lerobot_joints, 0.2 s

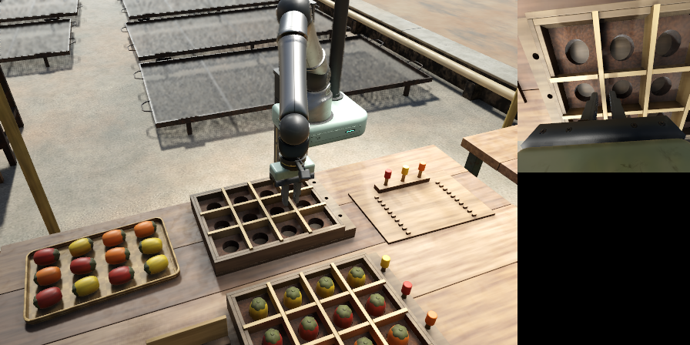R joints 47 37 20 94 -15 52 -21, 505 -303 65, 0 0 -100, -1 -100 0, 21. Torso joints 467. Base. Camera 1297 -694 802, -76 28 -59, 36 93 -1
{"j1.pos": 47.2, "j2.pos": 36.8, "j3.pos": 19.8, "j4.pos": 93.6, "j5.pos": -15.1, "j6.pos": 52.0, "j7.pos": -20.9, "grip.pos": 19, "t1.pos": 467.2, "forward.pos": 0.0, "left.pos": 0.0, "turn_left.pos": 0.0}

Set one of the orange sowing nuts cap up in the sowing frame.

{"j1.pos": 47.2, "j2.pos": 32.5, "j3.pos": 19.3, "j4.pos": 93.1, "j5.pos": -13.7, "j6.pos": 54.3, "j7.pos": -18.8, "grip.pos": 19, "t1.pos": 467.2, "forward.pos": 0.0, "left.pos": 0.0, "turn_left.pos": 0.0}
